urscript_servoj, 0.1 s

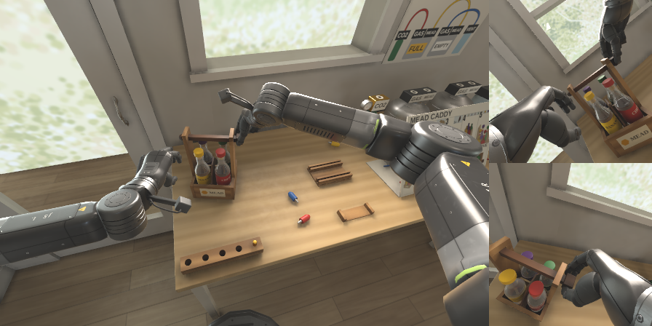R joints 82 28 -82 91 52 -66 82, 581 -36 241, 4 33 -94, 99 -13 0, 22, tips 14 28 124, 23 64 125, 6 64 125, -10 43 56, -22 41 51. L joints 64 56 -88 130 -8 -67 89, 482 155 221, 58 -8 -81, -80 11 -59, 36, tips 15 -21 124, 24 -72 126, 6 -72 125, -10 -40 66, -21 -39 59. Torso joints 382. Base. Head -5 46. Camera 73 -6 655, 69 -6 -72, -9 -100 0
servoj([1.4236, 0.4884, -1.4290, 1.5856, 0.9001, -1.1537, 1.4254]) # right
rq_move(197) # right
set_thumb([0.014, 0.028, 0.124]) # right
set_index([0.023, 0.064, 0.125]) # right
set_middle([0.006, 0.064, 0.125]) # right
set_ring([-0.010, 0.043, 0.056]) # right
set_little([-0.022, 0.041, 0.051]) # right
servoj([1.1180, 0.9693, -1.5396, 2.2684, -0.1375, -1.1712, 1.5497]) # left
rq_move(159) # left
set_thumb([0.015, -0.021, 0.124]) # left
set_index([0.024, -0.072, 0.126]) # left
set_middle([0.006, -0.072, 0.125]) # left
set_ring([-0.010, -0.040, 0.066]) # left
set_little([-0.021, -0.039, 0.059]) # left
set_torso([0.382])
set_base([0.000, 0.000, 0.0000])
set_head([-0.0889, 0.8017])

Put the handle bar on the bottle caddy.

rq_move(193) # right
set_thumb([0.014, 0.027, 0.124]) # right
set_index([0.023, 0.066, 0.125]) # right
set_middle([0.006, 0.066, 0.125]) # right
set_ring([-0.010, 0.043, 0.055]) # right
set_little([-0.021, 0.041, 0.052]) # right
rq_move(160) # left
set_thumb([0.015, -0.020, 0.124]) # left
